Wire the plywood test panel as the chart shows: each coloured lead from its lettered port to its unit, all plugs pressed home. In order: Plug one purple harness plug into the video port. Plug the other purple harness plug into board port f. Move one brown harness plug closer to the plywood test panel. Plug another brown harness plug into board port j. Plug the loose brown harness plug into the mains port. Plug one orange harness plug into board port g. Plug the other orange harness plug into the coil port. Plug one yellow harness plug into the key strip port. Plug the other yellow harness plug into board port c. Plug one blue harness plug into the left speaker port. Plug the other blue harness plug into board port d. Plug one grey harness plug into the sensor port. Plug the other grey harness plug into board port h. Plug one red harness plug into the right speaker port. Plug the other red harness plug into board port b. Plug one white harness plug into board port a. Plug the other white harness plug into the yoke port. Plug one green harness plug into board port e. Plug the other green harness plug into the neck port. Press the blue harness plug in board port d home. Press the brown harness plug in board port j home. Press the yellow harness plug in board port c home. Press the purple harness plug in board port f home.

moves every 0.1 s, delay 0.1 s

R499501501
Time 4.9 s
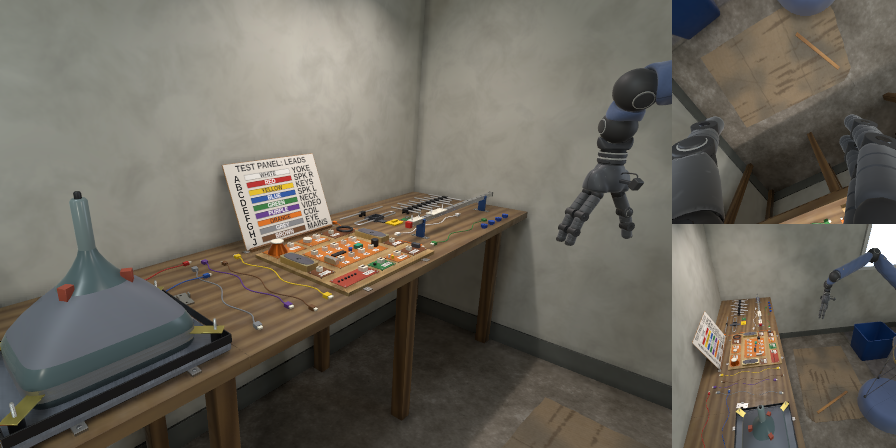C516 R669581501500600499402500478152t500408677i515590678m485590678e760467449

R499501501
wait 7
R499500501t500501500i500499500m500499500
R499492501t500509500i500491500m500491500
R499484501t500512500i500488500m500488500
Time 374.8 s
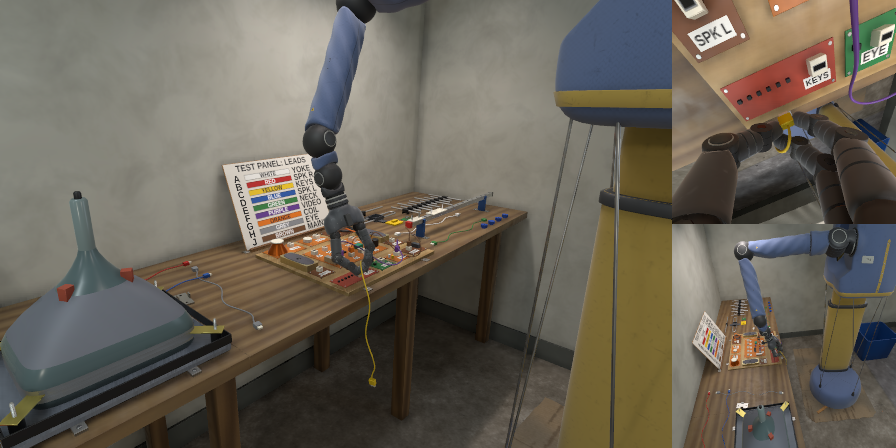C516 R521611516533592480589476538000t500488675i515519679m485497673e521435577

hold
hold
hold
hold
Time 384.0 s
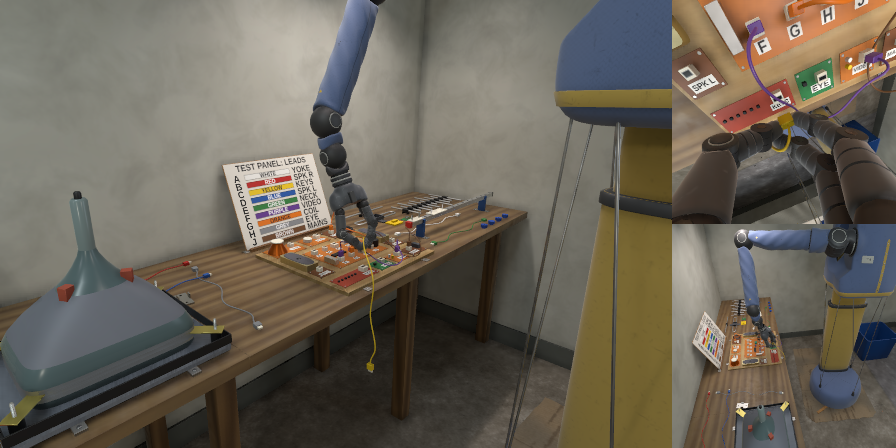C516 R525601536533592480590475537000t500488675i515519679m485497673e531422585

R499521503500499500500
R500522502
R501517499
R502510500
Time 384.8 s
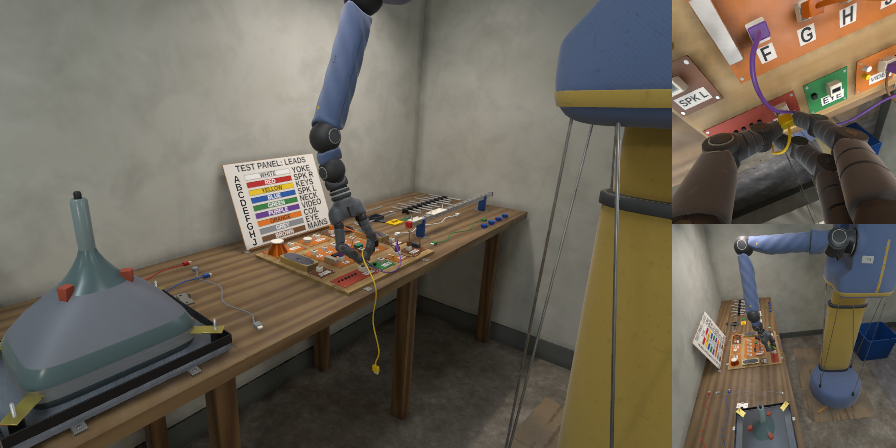C516 R524610536534592481589475538000t500488675i515519679m485497673e526428582

hold
hold
hold
hold
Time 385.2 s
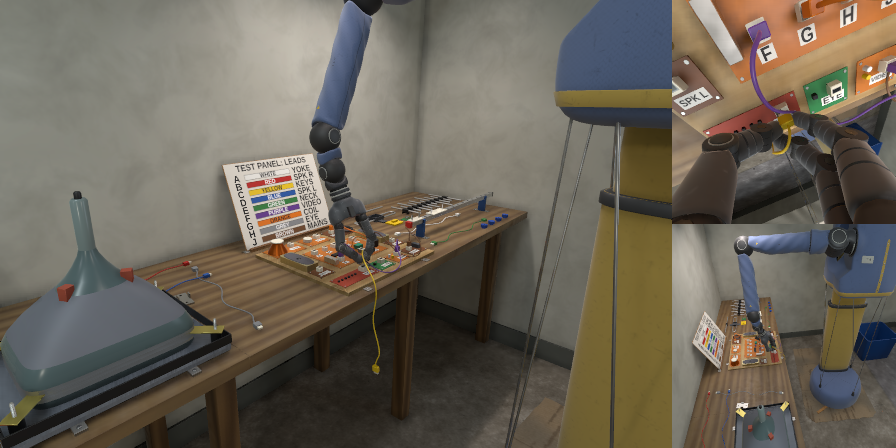C516 R524610536534592481589475538000t500488675i515519679m485497673e526428582

R502501499
R502502499
R502503499
R502503499
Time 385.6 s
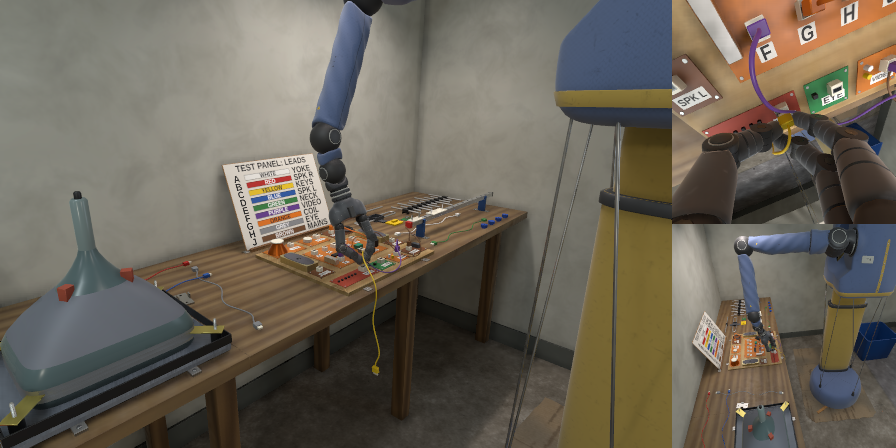C516 R525611536534592481589475538000t500488675i515519679m485497673e526429581

R502503499
hold
R501503500
R501504500
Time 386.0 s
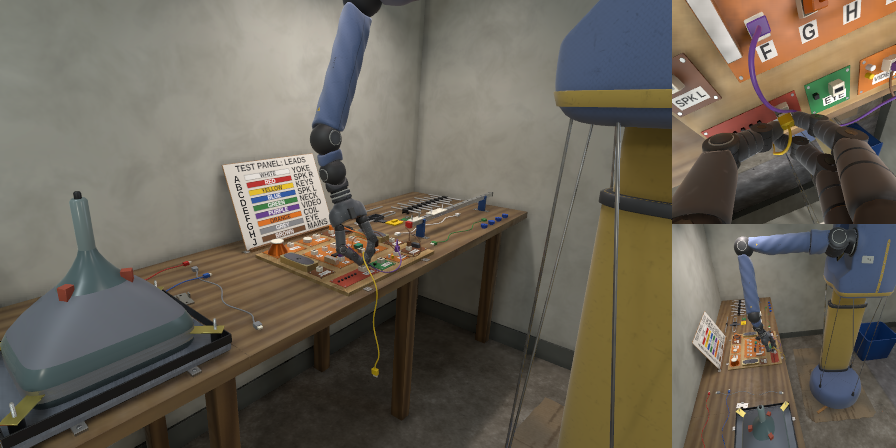C516 R525612536534592481589475538000t500488675i515519679m485497673e525430581

R501500500
hold
hold
hold
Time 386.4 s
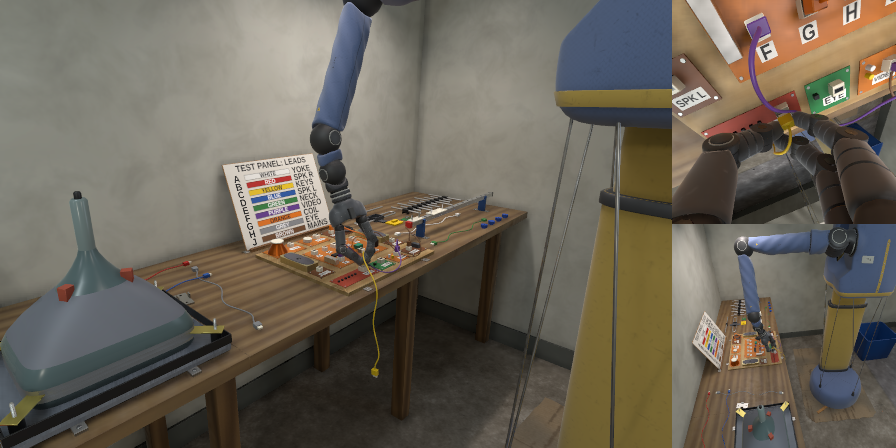C516 R525611536534592481589475538000t500489675i515519679m485497673e525429581

hold
hold
R502502500
R502504500
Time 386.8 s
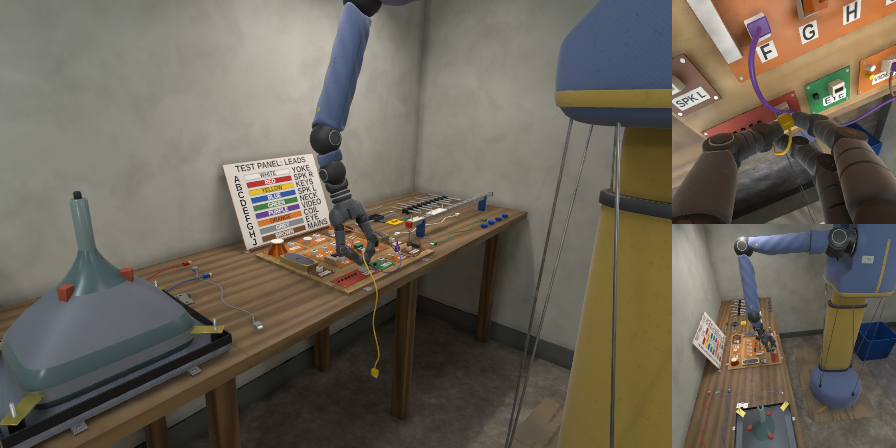C516 R525612536534592481589475538000t500489675i515519679m485497673e525429581

R501505500
R501506499
R501507499
R501508499
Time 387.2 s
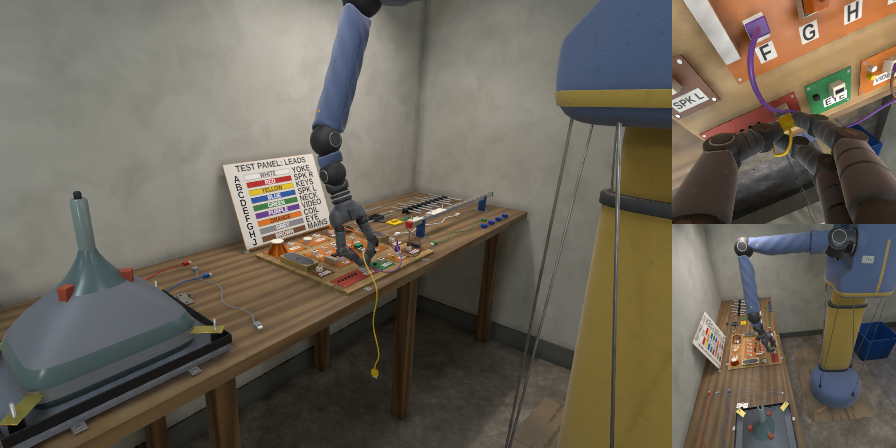C516 R525613536534592481589475537000t500489674i515519679m485498673e525431580

R501508500
R501507500
hold
hold
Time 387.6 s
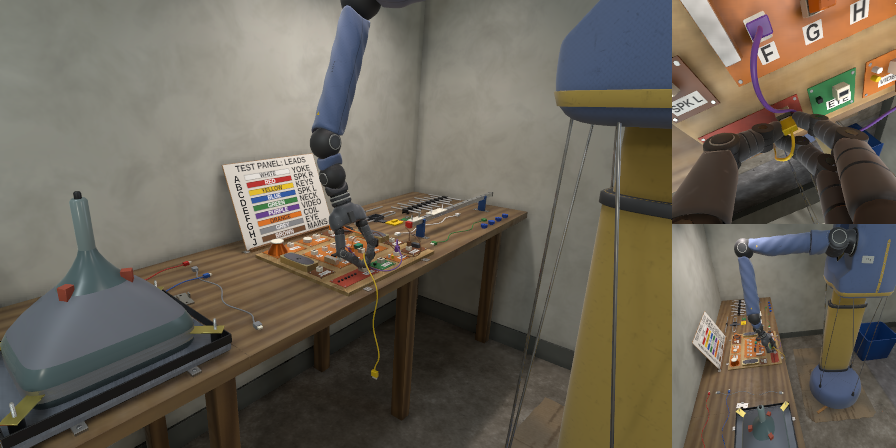C516 R525614536534592481589475537000t500490674i515519679m485498673e524432580

hold
hold
hold
R502501500
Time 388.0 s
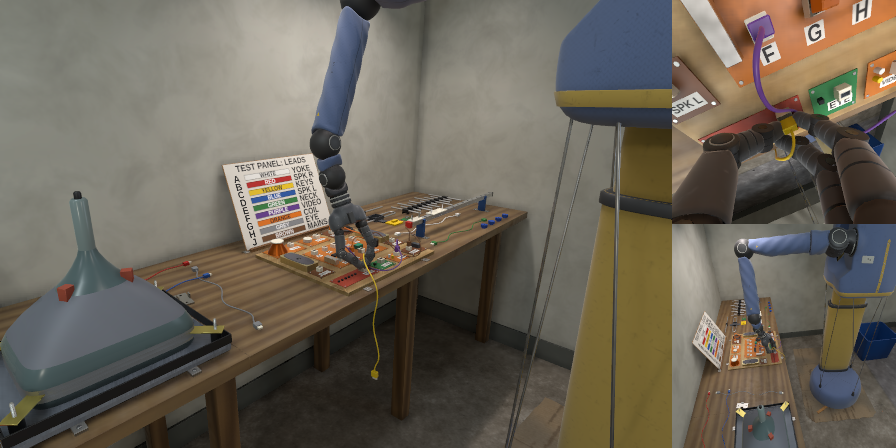C516 R524615536534592481589475538000t500490674i515520679m485498673e524432580

R503499500
R503496500
R503491500
R503483500
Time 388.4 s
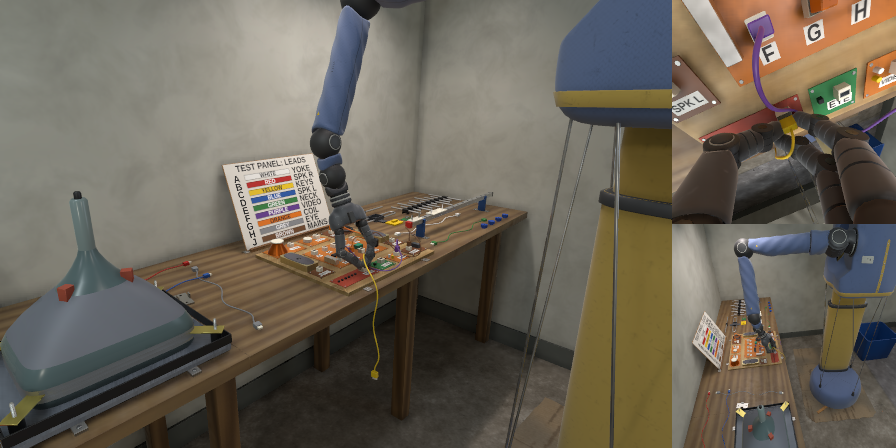C516 R525614536534592480589475538000t500489675i515520680m485498673e525431580

R502476500
R502476500
R502480499
R501485499500500500500
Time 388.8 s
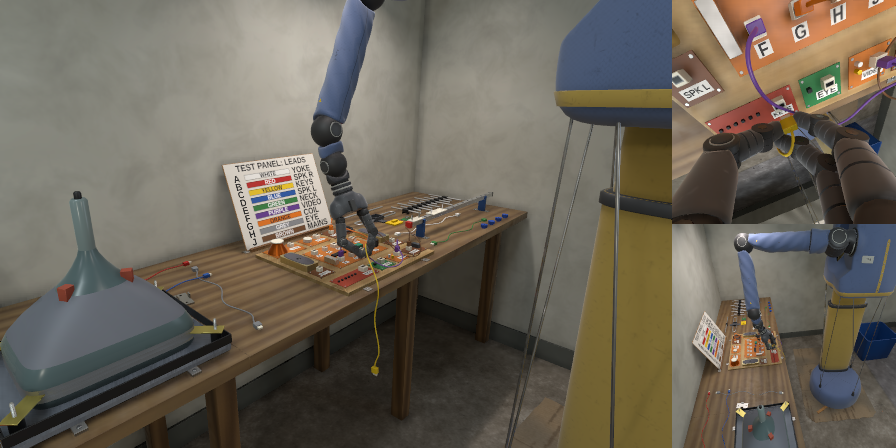C516 R525604536533592481589476537000t500489675i515520679m485498673e529424584

R500489499
hold
hold
hold
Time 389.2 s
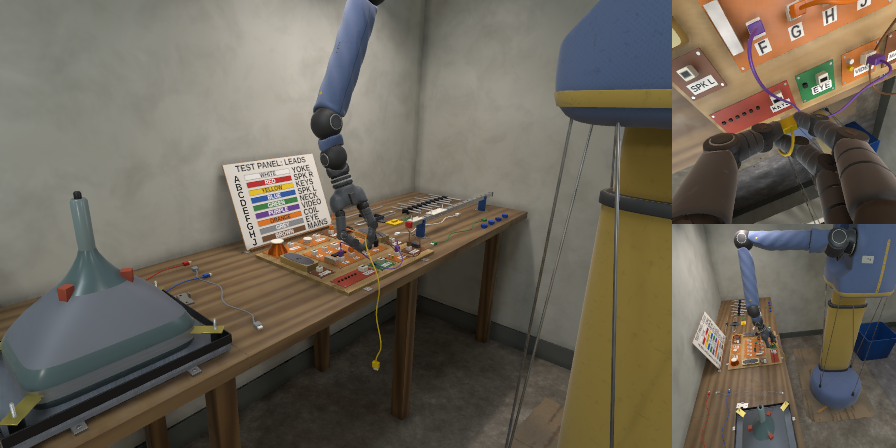C516 R525601536533592481589476537000t500489675i515520679m485498673e530422585

hold
hold
hold
hold
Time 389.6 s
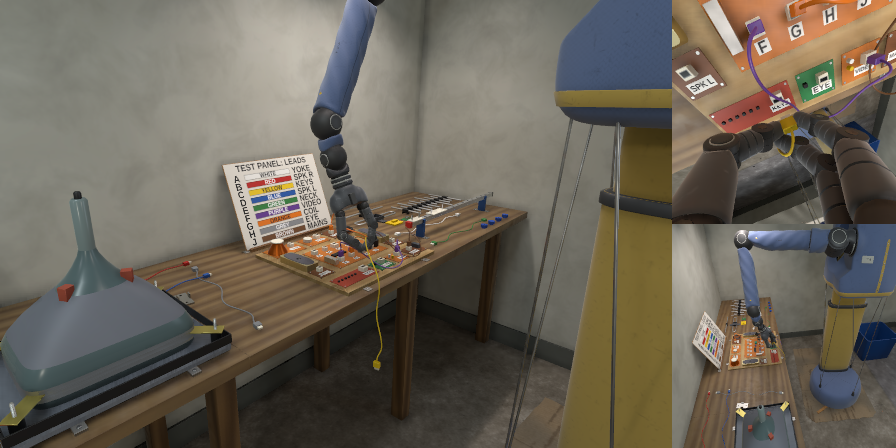C516 R525601536533592481589476537000t500489675i515520679m485498673e530422585

hold
hold
hold
hold
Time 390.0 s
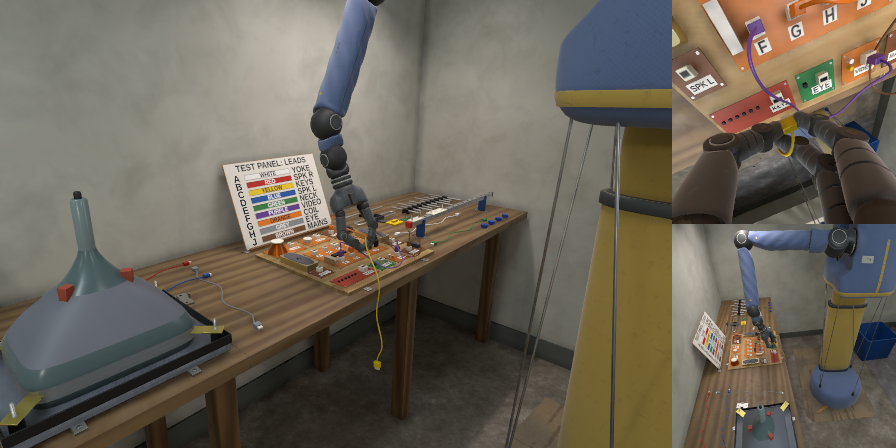C516 R525601536533592481589476537000t500489675i515520679m485498673e530422585

hold
R499505504499500499500
R497510508498499497500
R496517512498498495500
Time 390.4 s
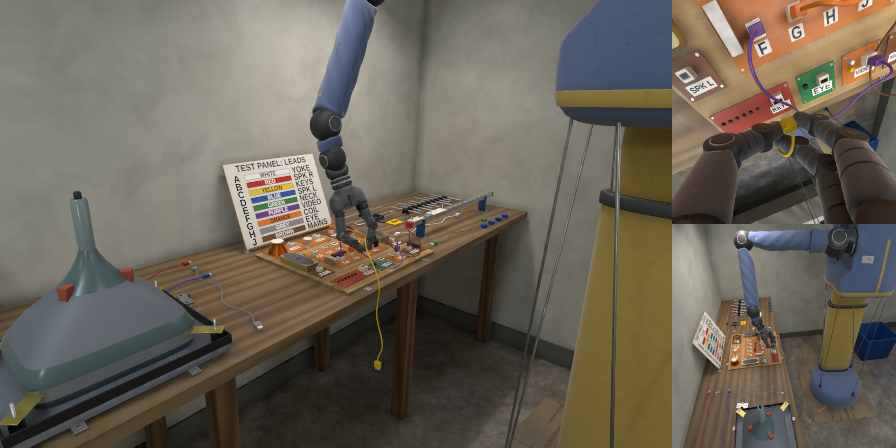C516 R524603537535591480589474538000t500489675i515520679m485498673e529423584

R496521512498497494500
R498520507498498496500
R502515501
R505510496
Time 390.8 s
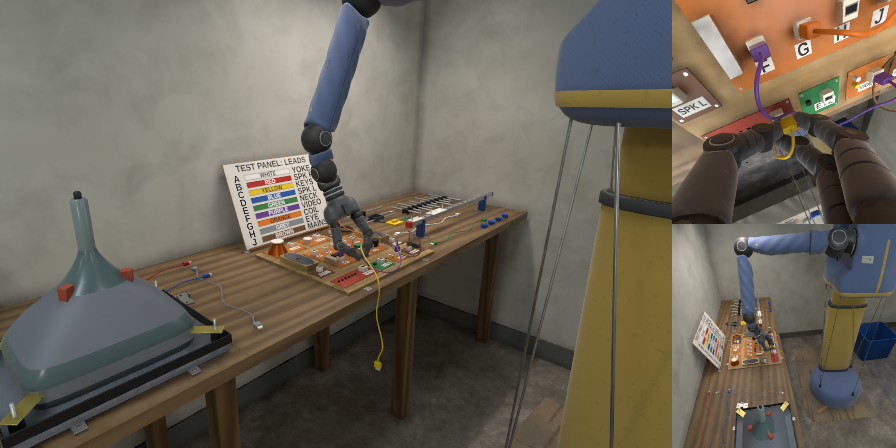C516 R523611541541588478586470541000t500489675i515520679m485498673e524431580

R505507493
R503504491
R501501489
R500500486
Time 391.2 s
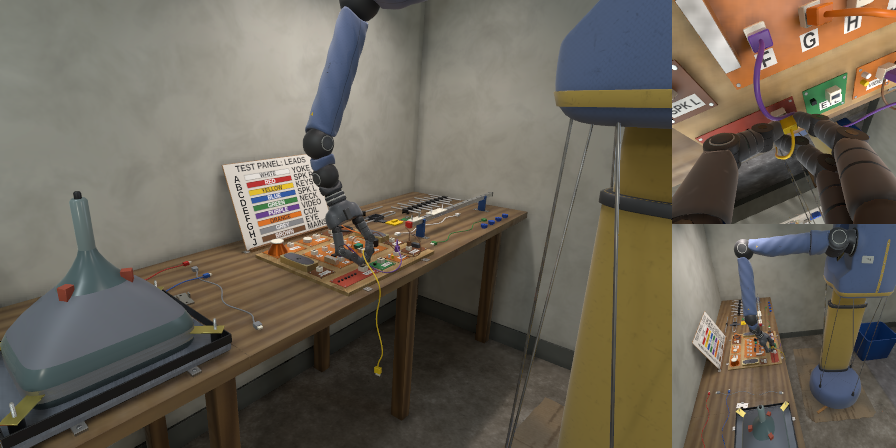C516 R524612537541589478586470541000t500489675i515520679m485498673e523433579

R500500484
R501500483500499500500
R501500482
R500500481
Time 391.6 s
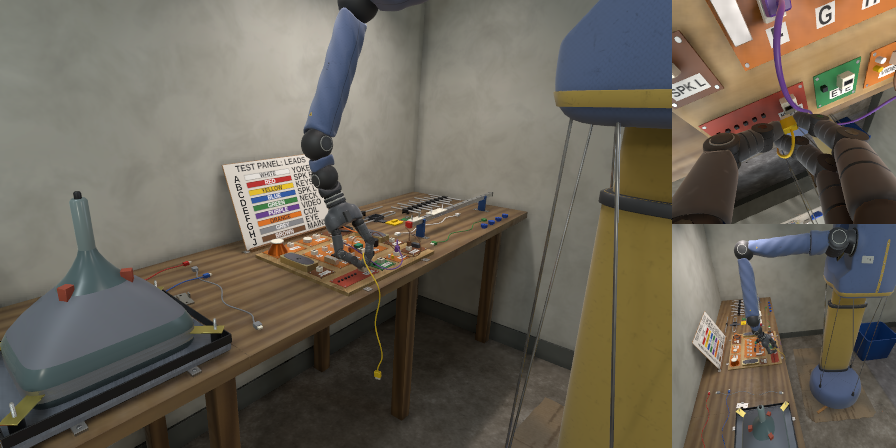C516 R524612530541589479586470542000t500489675i515520679m485498673e522434578

R500500482
R500500485
R501500490
R501500495
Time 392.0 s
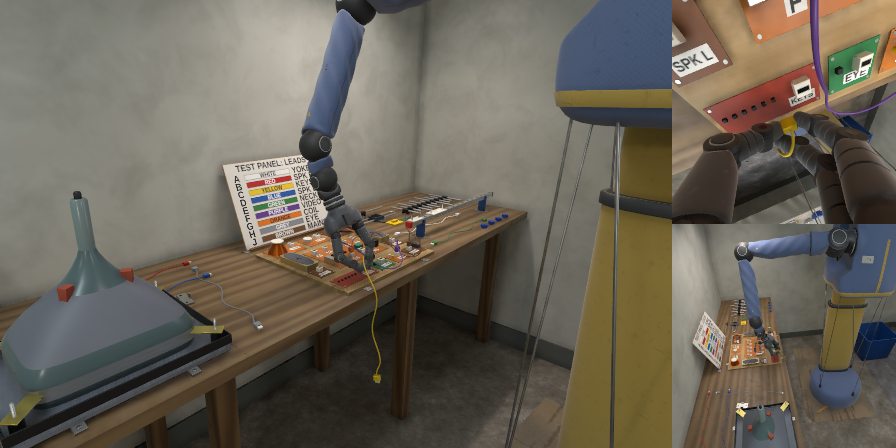C516 R524612524541589479586470542000t500489675i515520679m485498673e521436577

hold
hold
hold
hold
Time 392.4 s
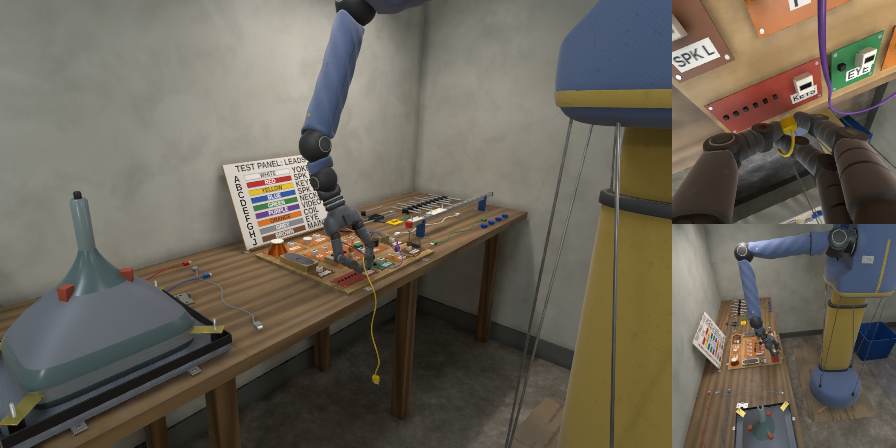C516 R523612524541589479586470542000t500489675i515520679m485498673e521436577

hold
R501495500
R501490502
R502483506
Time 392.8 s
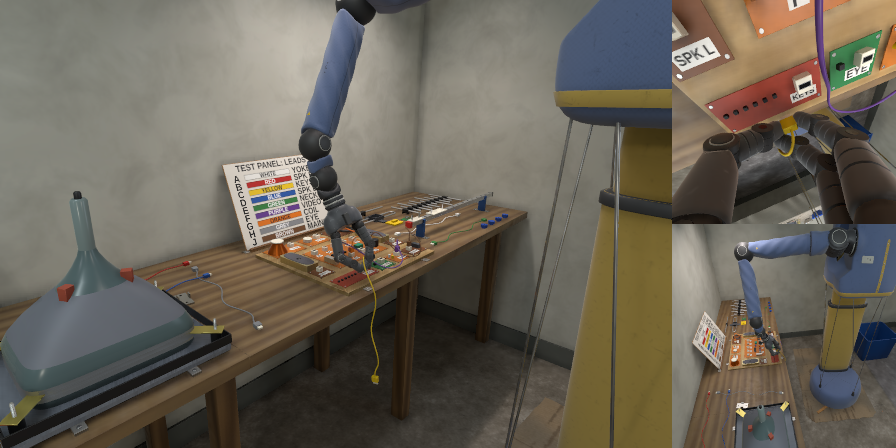C516 R523610524541589479586470542000t500489675i515520679m485498673e521434578

R502480511
R502482519
R502486525
R502491524
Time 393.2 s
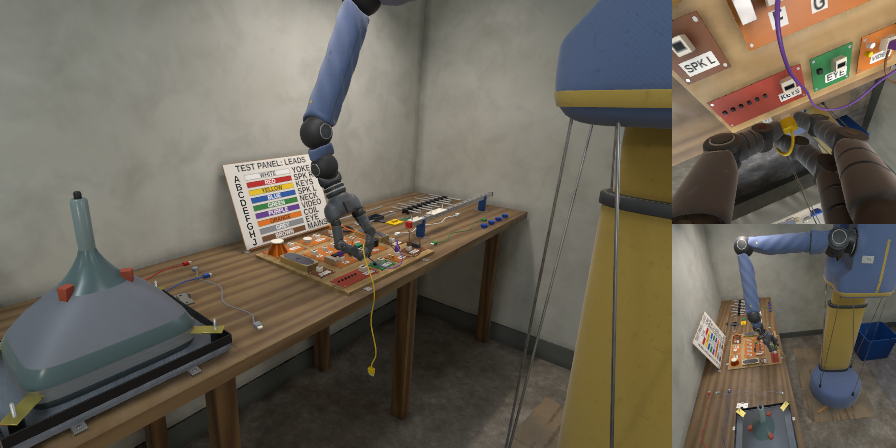C516 R524603531541589479586471542000t500489675i515520679m485498673e526427582

R502494517
R501498508
R501499503
hold
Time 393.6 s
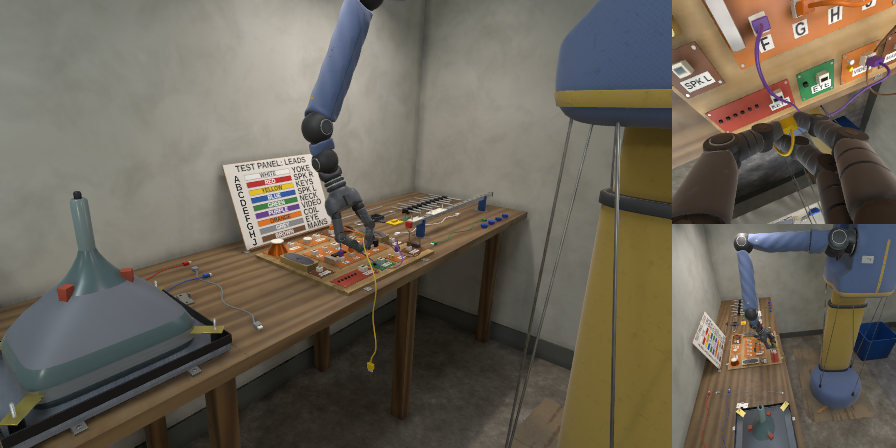C516 R524601536541589478586470542000t500489675i515520679m485498673e527425583

hold
hold
hold
hold
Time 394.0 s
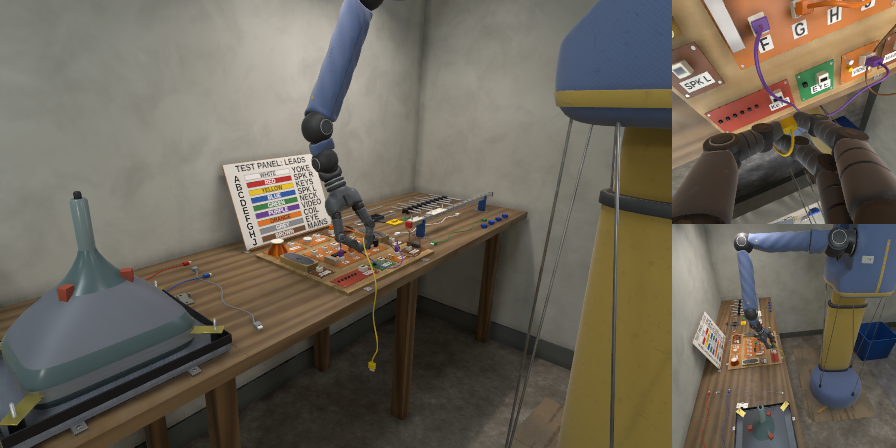C516 R524601536541589479586470542000t500489675i515520679m485498673e527425583

hold
hold
hold
hold
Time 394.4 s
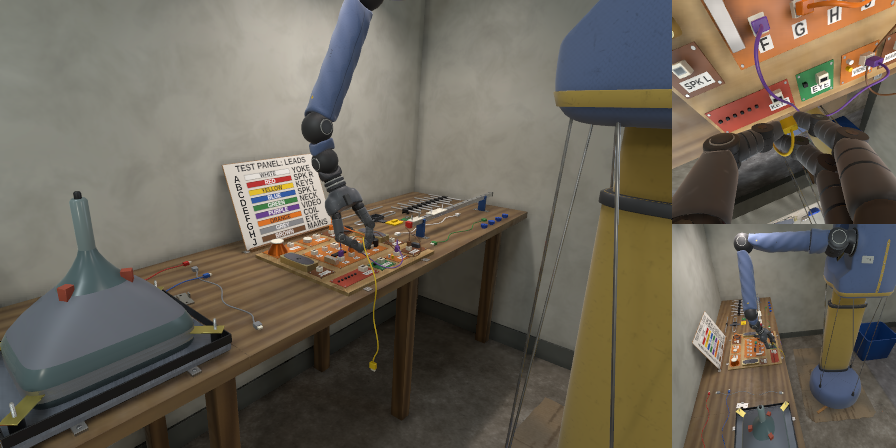C516 R524601536541589479586470542000t500489675i515520679m485498673e527425583

hold
hold
hold
R498507499498500498500
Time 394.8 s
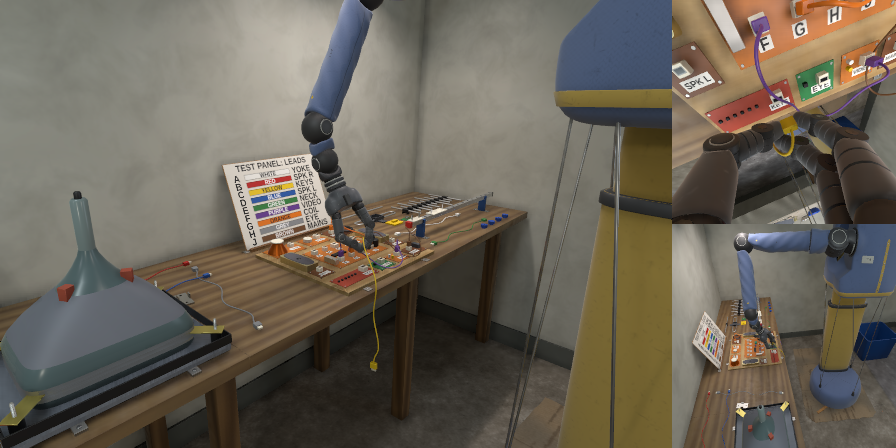C516 R524601536541589479586470542000t500489675i515520679m485498673e527425583

R496514499496500496500
R495520498495500495500
R497521497495500495500
R501518495
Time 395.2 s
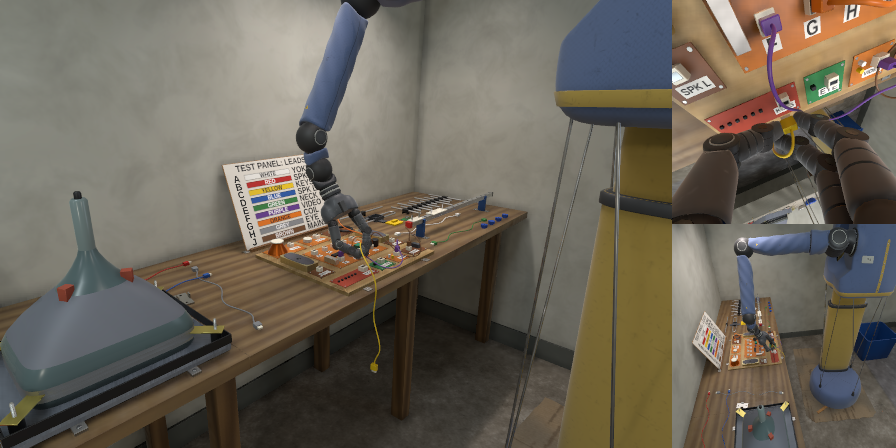C516 R522608535547584473584467544000t500489675i515520679m485498673e523433579

R504513496499501499500
R505507500
R504504505
R503502509
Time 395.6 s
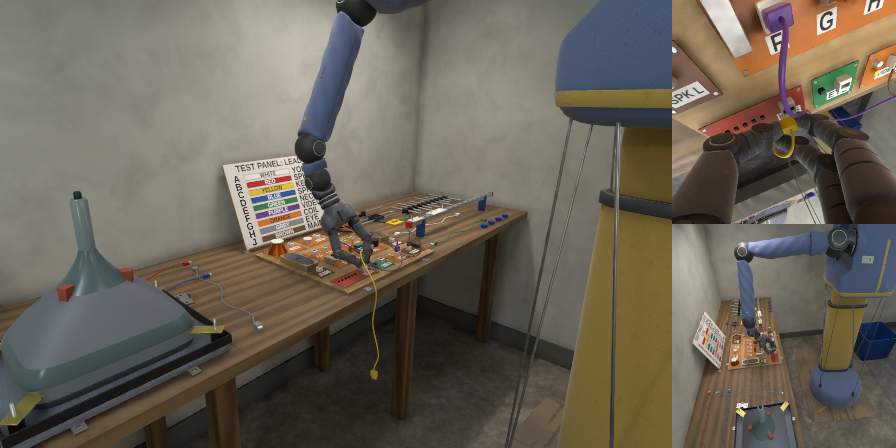C516 R523612535548583472584467544000t500489675i515520679m485498673e521436577

R503501513
R503500516
R503500518
R503500518
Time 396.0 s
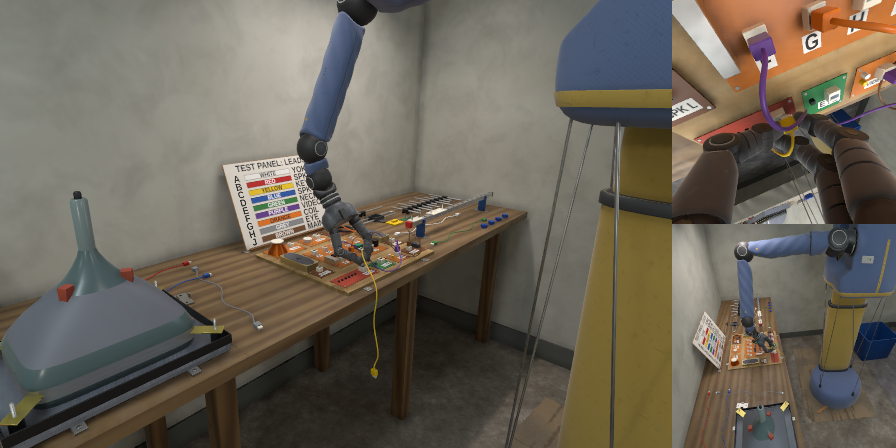C516 R524612541548583472584467544000t500489675i515520679m485498673e522435578

R503500518
R503500517
R503500517
R502500514
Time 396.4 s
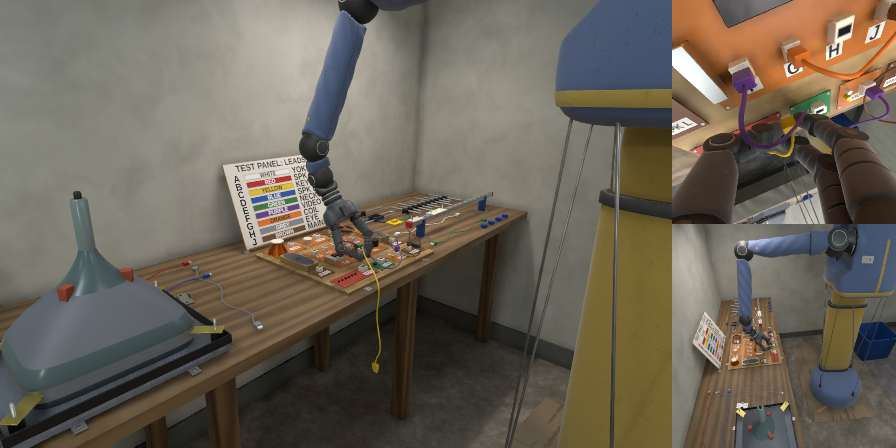C516 R525612548548583472584467544000t500489675i515520679m485498673e523434579

R502500511
hold
hold
hold
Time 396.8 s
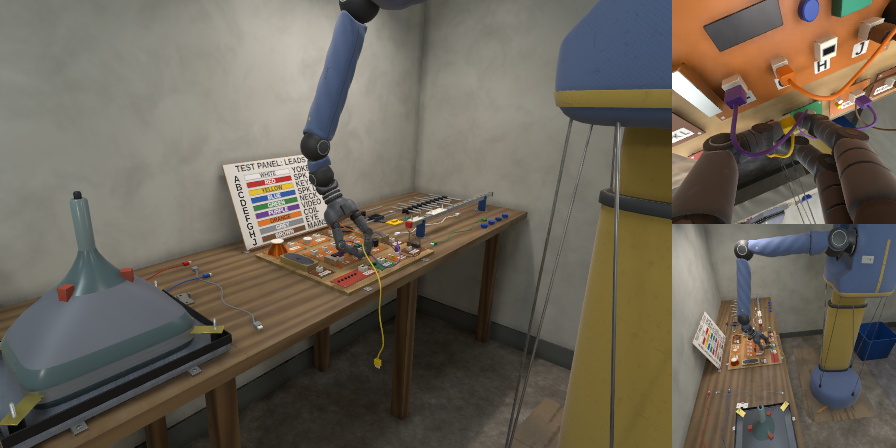C516 R525612551548583472584467544000t500489675i515520679m485498673e523433579

R501500500
hold
hold
R501494499
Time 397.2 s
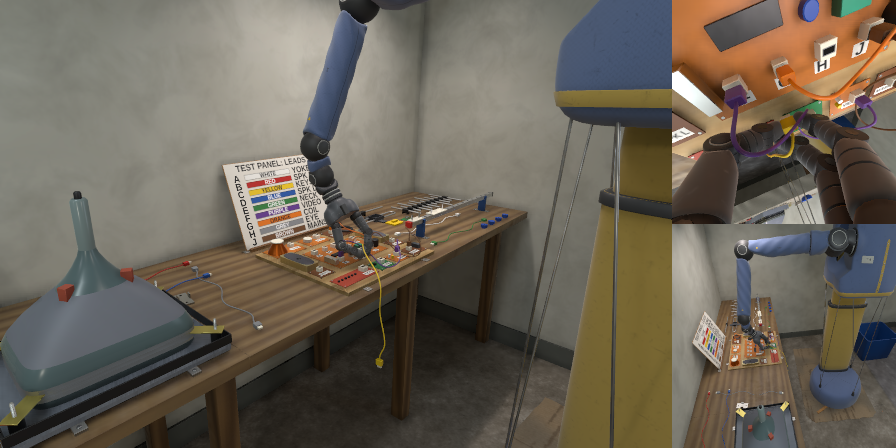C516 R525612551548583472584467544000t500489675i515520679m485498673e523433579

R501488497
R500482492500499500500
R500479486
R499482476
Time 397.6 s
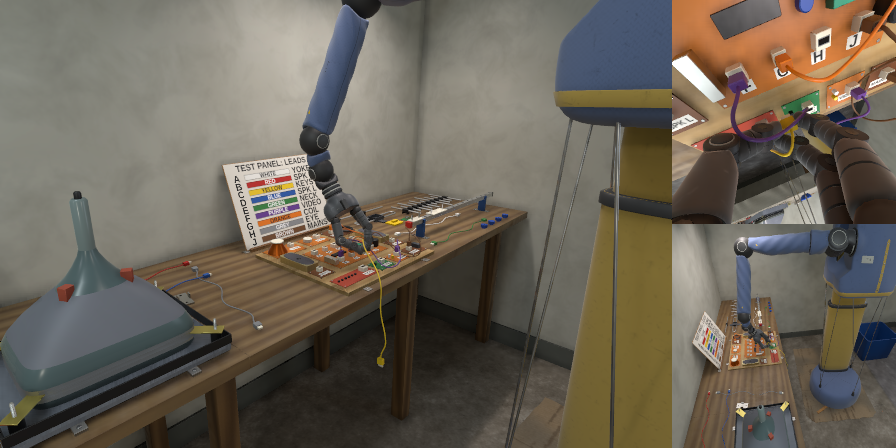C516 R525606548548583472583467544000t500489675i515520679m485498673e525428581

R499487470
R498492471499500500500
R499494479
R500497489
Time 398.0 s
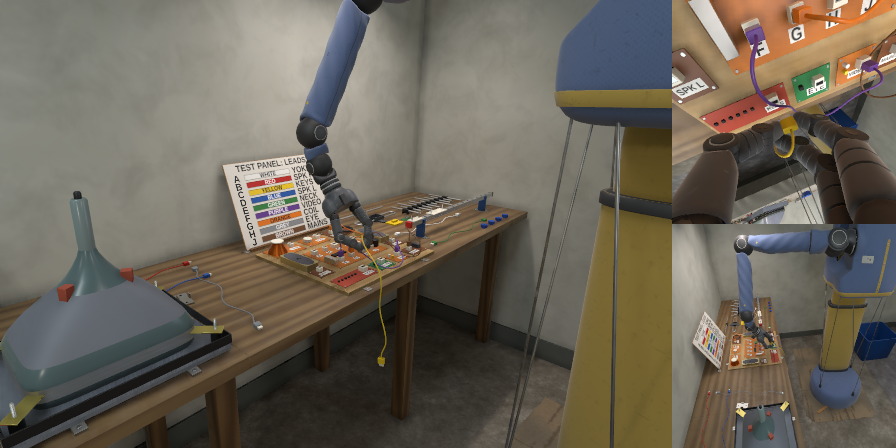C516 R524601537548583472583467544000t500489675i515520679m485498673e526427581

hold
hold
hold
R501500499
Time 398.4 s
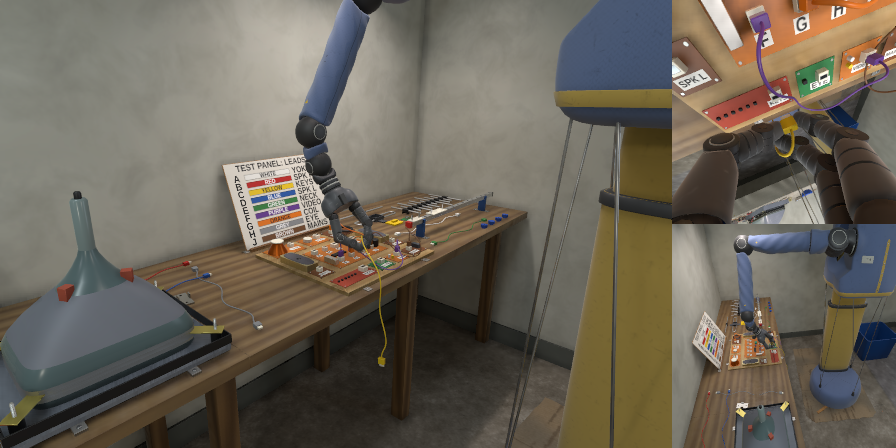C516 R524601536548583471583467544000t500489675i515520679m485498673e526427581

hold
hold
hold
hold
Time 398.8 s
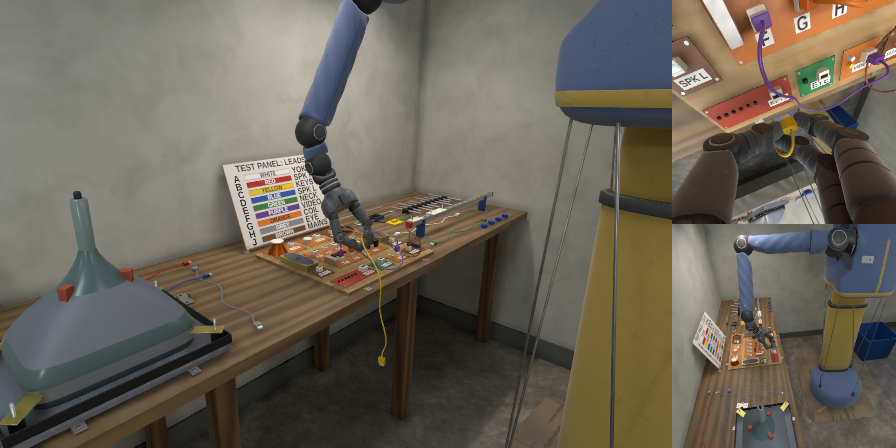C516 R524601536548583471583467544000t500489675i515520679m485498673e526427581

hold
hold
hold
hold
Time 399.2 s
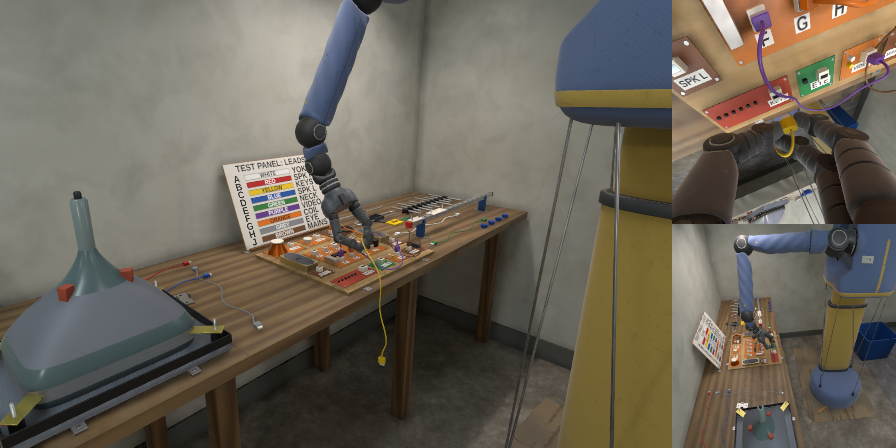C516 R524601536548583471583467544000t500489675i515520679m485498673e526427581

hold
R501505503502500502500
R500510507504499503500
R500516511505499505500
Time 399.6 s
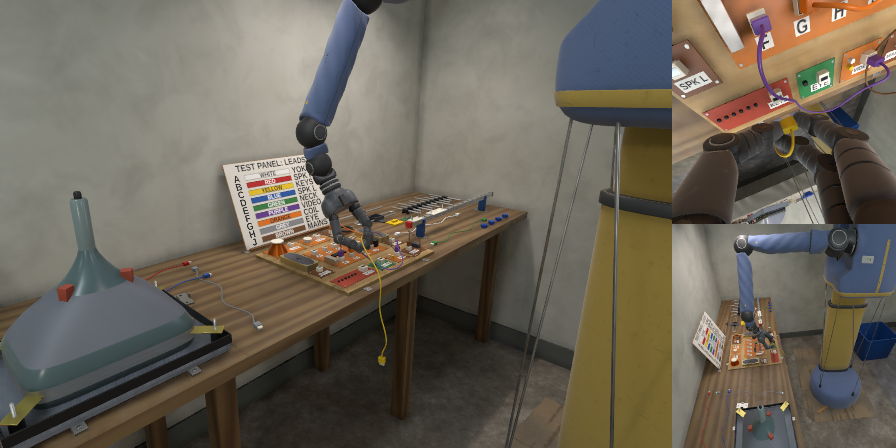C516 R523603538546585474584468544000t500489675i515520679m485498673e525428581

R500520511505499506500
R503518507504500504500
R504514501503500502500
R505510497
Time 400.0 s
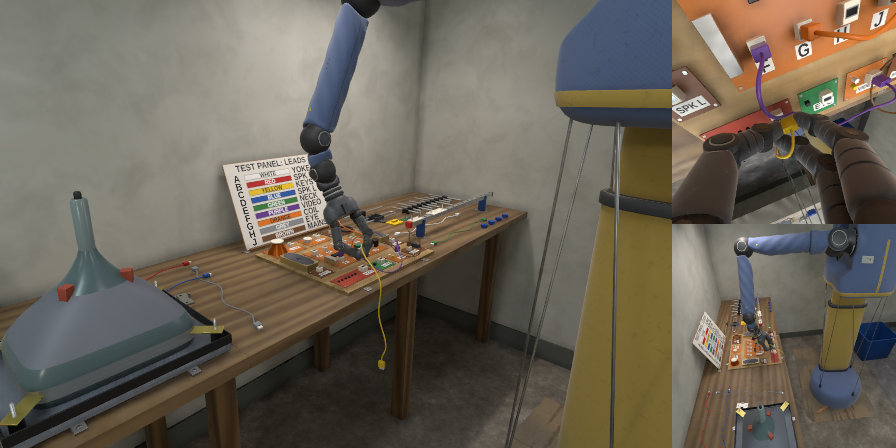C516 R524610541542588479585470543000t500489675i515520679m485498673e524431580

R504507494
R503504493500500501500
R501502491
R500500489
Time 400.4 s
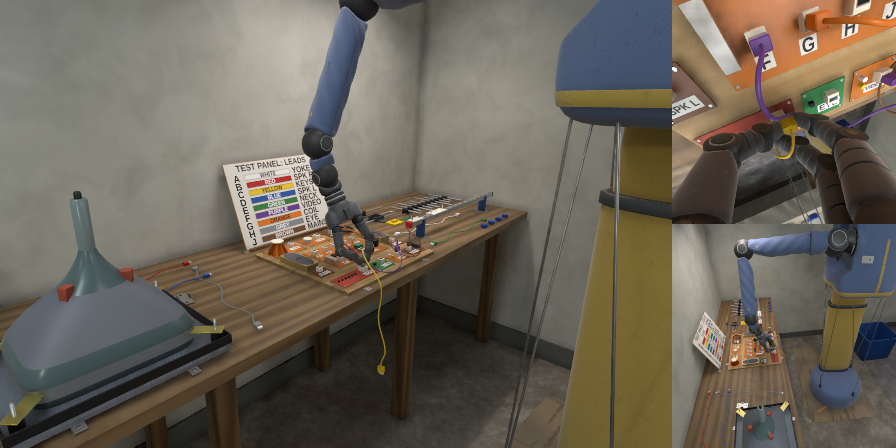C516 R524612538541589479585470543000t500489675i515520679m485498673e523433579

R500500487
R500500485
R499500483
R499500483
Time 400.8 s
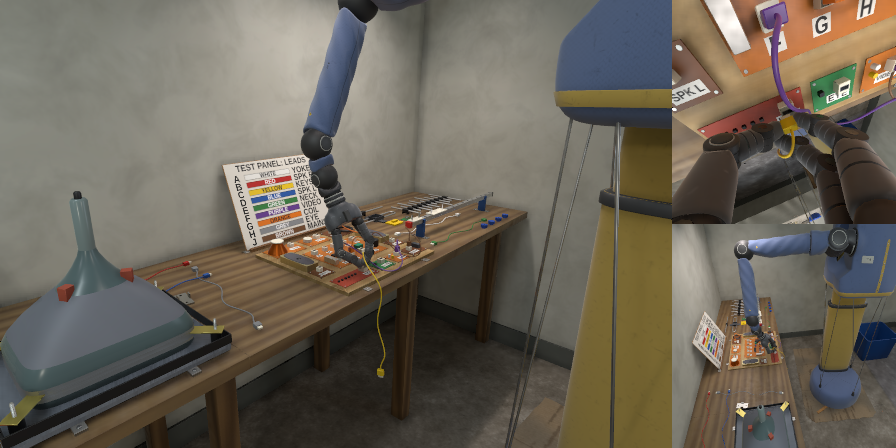C516 R524612532541589479585470543000t500489675i515520679m485498673e522434578

R500500483
R500500482
R499500482
R499500482
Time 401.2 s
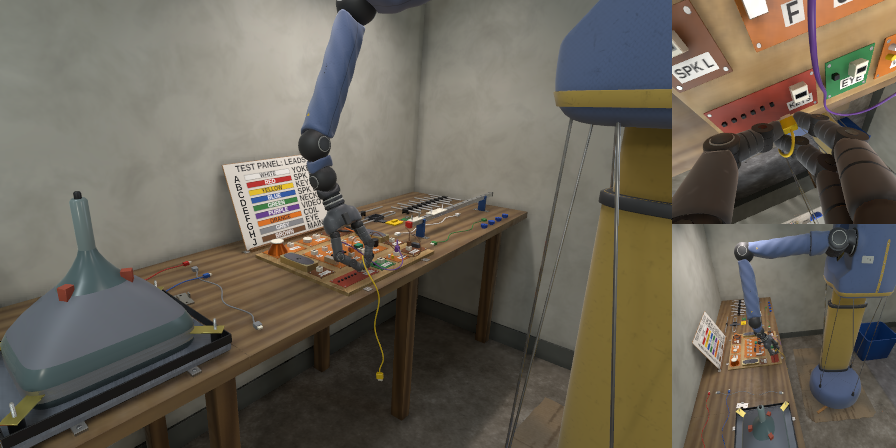C516 R523612525541589479585470543000t500489675i515520679m485498673e521436577

R500500483
R500500486
R501500490
R501500494
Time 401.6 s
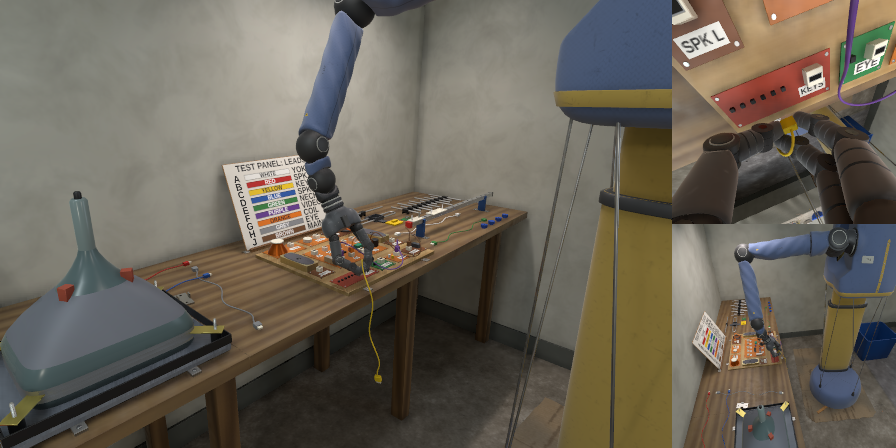C516 R522612519541589480585470543000t500489675i515520679m485498673e520438576

hold
hold
hold
hold
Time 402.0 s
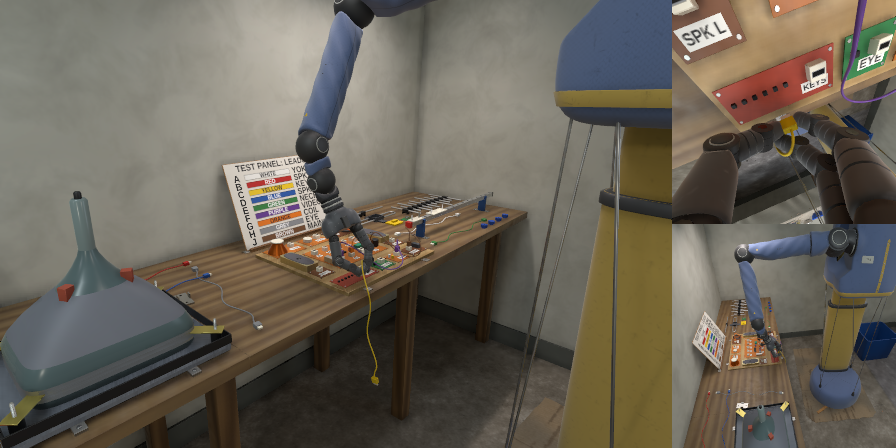C516 R522612518541589479585470543000t500489675i515520679m485498673e520438576

hold
R501501501
hold
hold
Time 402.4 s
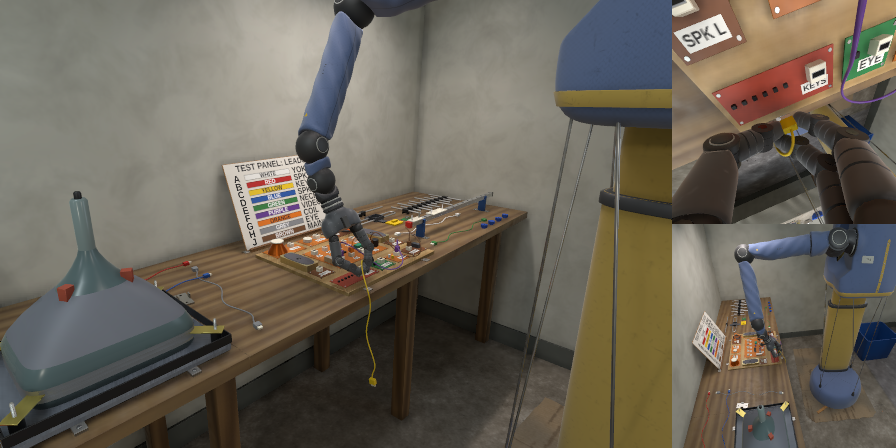C516 R522613519541589479585470543000t500489675i515520679m485498673e520438575

hold
hold
hold
hold
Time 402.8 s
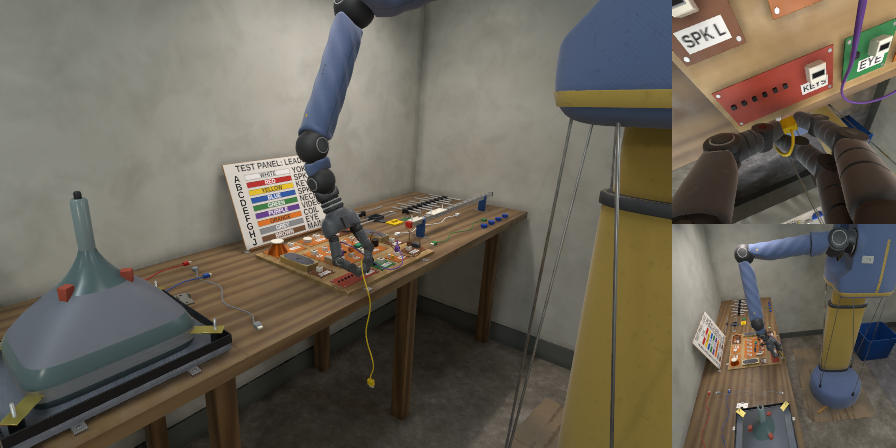C516 R522612519541589479585470543000t500489675i515520679m485498673e520438575

R501493501
R502486503
R502481509
R503480517
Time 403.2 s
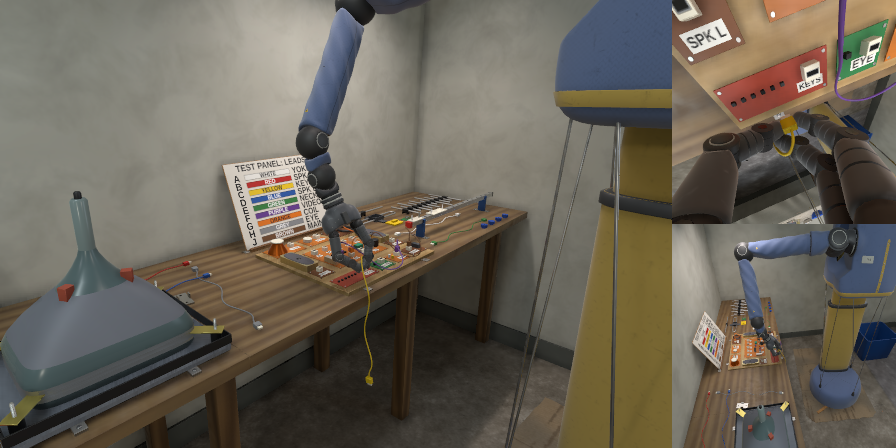C516 R523608520541589479585470543000t500489675i515520679m485498673e521434578

R504482528
R505488534
R504492531
R503495524
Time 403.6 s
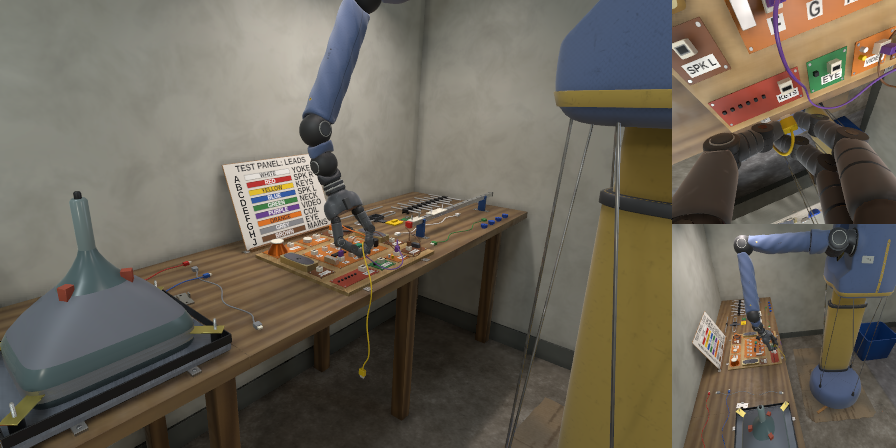C516 R524602533541589479585470543000t500489675i515520679m485498673e526426582

R502497512
hold
R501500500
hold
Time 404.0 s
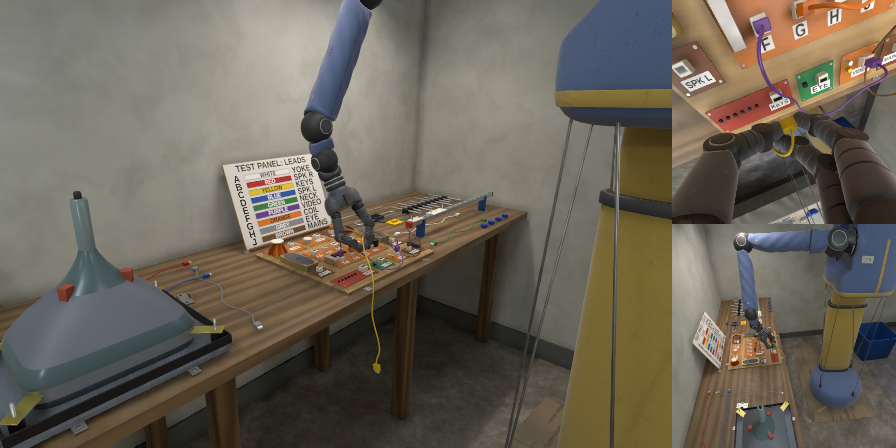C516 R524601536541589479585470543000t500489675i515520679m485498673e527424582

hold
hold
hold
hold
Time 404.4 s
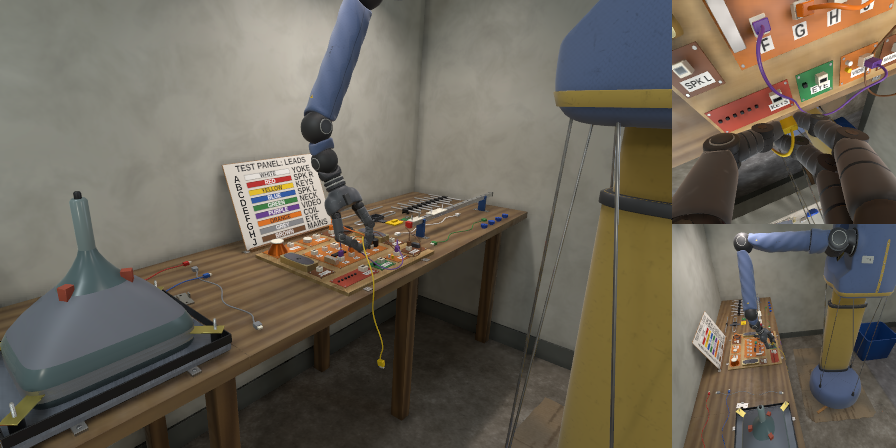C516 R524601536541589479585470543000t500489675i515520679m485498673e527424582

hold
hold
hold
hold
